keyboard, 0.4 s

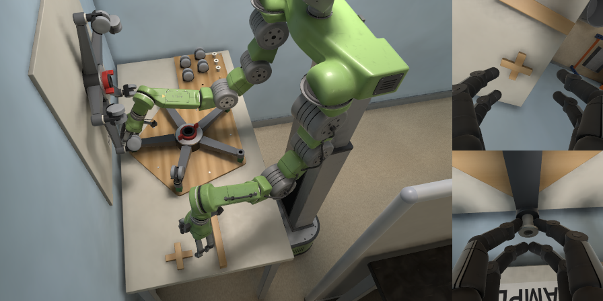R -414 1174 865, -47 87 -13, 20 -3 -98, 11, tips 19 -12 146, 18 14 147, -18 8 144, -18 -6 144. L -98 1120 407, -17 98 -11, 55 0 -83, 78, tips 18 47 146, 18 -47 147, -18 -47 146, -18 47 147. Base. Camera 1259, 1 82 57, 100 -1 0

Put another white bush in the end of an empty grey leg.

R> s1 z6 thumb -1 -6 1 index 2 8 1 middle 0 4 0 ring 0 -4 0
